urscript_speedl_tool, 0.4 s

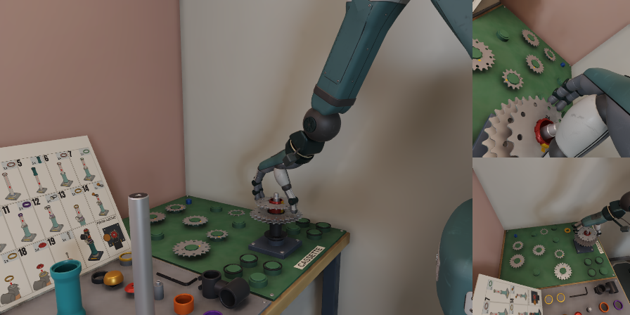R 83 290 880, -2 99 11, -66 -9 75, 96, tips 15 -20 118, 21 90 125, 4 91 126. Base. Camera 405, 0 20 98, 100 1 0

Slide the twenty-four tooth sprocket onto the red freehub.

speedl(in_tool([0.002, -0.004, 0.024, 0.00, 0.00, 0.00]), a=5)
rq_move(40)
set_thumb([0.000, 0.000, 0.000])
set_index([0.000, 0.000, 0.000])
set_middle([0.000, 0.000, 0.000])
set_base([0.000, 0.000, 0.000])
